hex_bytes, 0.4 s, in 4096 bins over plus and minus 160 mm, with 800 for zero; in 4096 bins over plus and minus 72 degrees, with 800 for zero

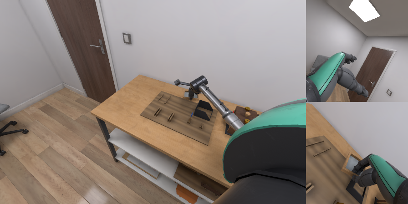R 243 520 636, 6 99 9, 29 -10 95, 3, tips 15 37 124, 24 54 126, 6 55 125, -10 42 56, -22 41 51. L -587 -16 16, 27 15 95, 84 44 -31, 96, tips 15 12 123, 21 -106 124, 4 -106 125, -13 -107 122, -28 -104 102. Base. Head -30 41. Camera 666, 0 66 75, 100 0 0

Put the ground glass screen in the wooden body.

50171A658836814642FFF8008008008008008008008008007FC80F7F4800800800800800800800800800000800800800800800800800800800800800800800800800800800800800800
